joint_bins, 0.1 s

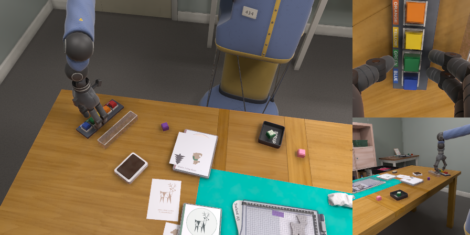R joints 124 55 -132 93 -76 18 53, 773 -540 40, 0 0 -100, 34 94 -1, 51, tips 0 -38 177, 15 36 178, -15 36 178. Torso joints 469. Camera 1414 15 1035, -59 -19 -78, -31 95 1

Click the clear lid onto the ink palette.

128 128 128 128 128 128 128 92 128 128 128 128 128 128 128 128 128 128
